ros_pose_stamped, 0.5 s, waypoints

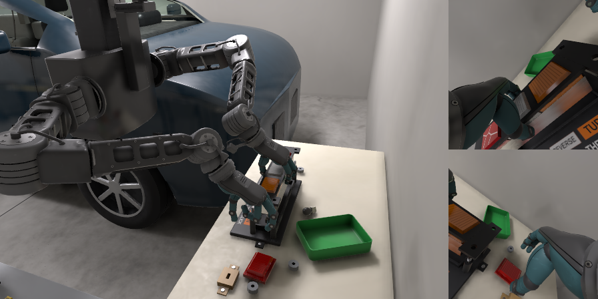R 569 -266 1000, 2 -1 -100, 100 0 2, 72, tips 15 3 124, 24 90 125, 6 90 125, -10 40 66. L 571 -18 977, 0 26 -97, -100 0 0, 52, tips 15 -12 125, 24 -79 125, 6 -79 125, -11 -43 56. Base. Camera 770 -866 1517, -36 82 -45, 93 37 -6
right_pose: {position: {x: 0.5692, y: -0.2660, z: 1.0004}, orientation: {x: 0.707, y: 0.707, z: 0.002, w: 0.010}}
right_gripper: {position: 0.0718}
right_thumb: {thumb_x: 0.0148, thumb_y: 0.0033, thumb_z: 0.1241}
right_index: {index_x: 0.0241, index_y: 0.0901, index_z: 0.1253}
right_middle: {middle_x: 0.0059, middle_y: 0.0900, middle_z: 0.1250}
right_ring: {ring_x: -0.0098, ring_y: 0.0401, ring_z: 0.0657}
left_pose: {position: {x: 0.5710, y: -0.0182, z: 0.9767}, orientation: {x: -0.701, y: 0.701, z: 0.094, w: 0.092}}
left_gripper: {position: 0.0521}
left_thumb: {thumb_x: 0.0150, thumb_y: -0.0124, thumb_z: 0.1245}
left_index: {index_x: 0.0242, index_y: -0.0795, index_z: 0.1255}
left_middle: {middle_x: 0.0062, middle_y: -0.0795, middle_z: 0.1252}
left_ring: {ring_x: -0.0108, ring_y: -0.0434, ring_z: 0.0560}
base: {forward: 0.0000, left: 0.0000, turn_left: 0.000}

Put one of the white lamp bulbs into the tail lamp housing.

right_pose: {position: {x: 0.5693, y: -0.2661, z: 1.0006}, orientation: {x: 0.707, y: 0.707, z: 0.002, w: 0.010}}
right_gripper: {position: 0.0720}
right_thumb: {thumb_x: 0.0148, thumb_y: 0.0030, thumb_z: 0.1241}
right_index: {index_x: 0.0245, index_y: 0.0905, index_z: 0.1251}
right_middle: {middle_x: 0.0054, middle_y: 0.0905, middle_z: 0.1251}
right_ring: {ring_x: -0.0098, ring_y: 0.0401, ring_z: 0.0658}
left_pose: {position: {x: 0.5720, y: -0.0186, z: 0.9494}, orientation: {x: -0.702, y: 0.700, z: 0.094, w: 0.092}}
left_gripper: {position: 0.0376}
left_thumb: {thumb_x: 0.0172, thumb_y: -0.0412, thumb_z: 0.1186}
left_index: {index_x: 0.0228, index_y: -0.0651, index_z: 0.1234}
left_middle: {middle_x: 0.0056, middle_y: -0.0652, middle_z: 0.1213}
base: {forward: -0.0002, left: 0.0000, turn_left: 0.000}
